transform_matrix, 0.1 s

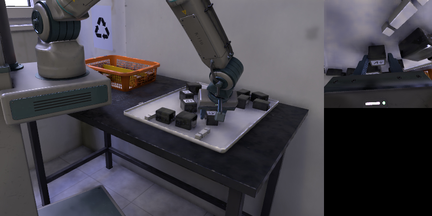R 438 -310 31, 35 48 -80, -80 60 0, 50. Base. Camera -158 -853 379, 54 75 -38, 82 -58 3
matrix: -0.481 -0.802 0.353 0.438 -0.644 0.597 0.478 -0.310 -0.594 0.003 -0.804 0.031; gripper: 0.050
base: 0.000 0.000 0.000

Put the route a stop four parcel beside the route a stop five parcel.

matrix: -0.578 -0.801 0.156 0.439 -0.771 0.598 0.219 -0.308 -0.268 0.006 -0.963 0.034; gripper: 0.055
